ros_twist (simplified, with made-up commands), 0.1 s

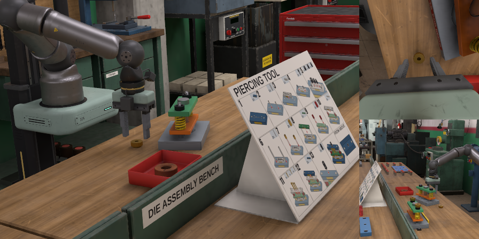R 516 -214 40, 0 0 -100, 99 10 0, 57. Base. Camera 1495 -1476 552, -53 80 -29, 84 54 -5

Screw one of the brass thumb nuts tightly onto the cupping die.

twist: {linear: {x: 0.001, y: -0.005, z: -0.050}, angular: {x: 0.00, y: 0.00, z: 0.00}}
gripper: {position: 0.057}
cmd_vel: {linear: {x: 0.000, y: 0.000}, angular: {z: 0.00}}
